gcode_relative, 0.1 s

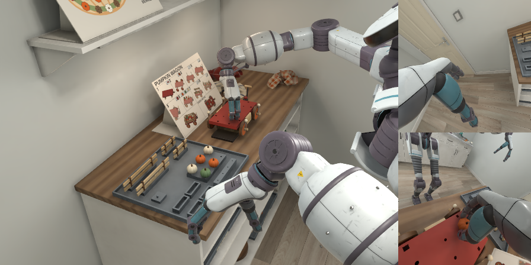R 717 -225 110, 1 0 -100, -52 85 -1, 36, tips 22 29 153, 34 85 155, 9 86 155. L 378 538 269, 1 0 -100, -83 -56 -1, 119, tips 21 14 152, 30 -130 154, 6 -130 154. Base. Camera 120 1052 897, 44 -72 -53, -87 -49 -6

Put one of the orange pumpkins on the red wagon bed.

T1 G91 G1 X0.0 Y0.0 Z1.1 A0.0 B0.0 C0.0 S49.0
T1 M100 (thumb) 0.1 -2.3 0.0
T1 M100 (index) 1.0 2.3 0.0
T1 M100 (middle) 0.0 2.3 0.0
